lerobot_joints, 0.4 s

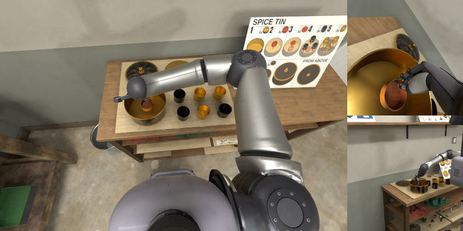R joints 96 14 71 103 58 76 -80, 467 82 59, -9 -1 -100, 100 -5 -9, 0, tips 13 34 104, 20 42 105, 5 43 105, -8 36 47. Torso joints 792. Base. Head -5 64. Camera 113 -6 594, 44 -4 -90, -9 -100 0
{"j1.pos": 95.6, "j2.pos": 13.9, "j3.pos": 71.4, "j4.pos": 103.4, "j5.pos": 58.3, "j6.pos": 76.4, "j7.pos": -79.9, "grip.pos": 0, "thumb_x.pos": 13.0, "thumb_y.pos": 33.5, "thumb_z.pos": 104.3, "index_x.pos": 20.5, "index_y.pos": 42.4, "index_z.pos": 105.2, "middle_x.pos": 5.2, "middle_y.pos": 43.0, "middle_z.pos": 104.8, "ring_x.pos": -8.3, "ring_y.pos": 35.7, "ring_z.pos": 46.6, "t1.pos": 792.4, "forward.pos": 0.0, "left.pos": 0.0, "turn_left.pos": 0.0, "pan.pos": -5.0, "tilt.pos": 63.9}

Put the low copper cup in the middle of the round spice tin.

{"j1.pos": 92.1, "j2.pos": 13.4, "j3.pos": 70.1, "j4.pos": 102.1, "j5.pos": 54.4, "j6.pos": 75.4, "j7.pos": -78.7, "grip.pos": 0, "thumb_x.pos": 14.0, "thumb_y.pos": 48.0, "thumb_z.pos": 98.8, "index_x.pos": 18.2, "index_y.pos": 36.0, "index_z.pos": 101.8, "middle_x.pos": 4.3, "middle_y.pos": 36.5, "middle_z.pos": 100.6, "ring_x.pos": -8.3, "ring_y.pos": 35.7, "ring_z.pos": 46.5, "t1.pos": 793.7, "forward.pos": 0.0, "left.pos": 0.0, "turn_left.pos": 0.0, "pan.pos": -5.0, "tilt.pos": 63.8}
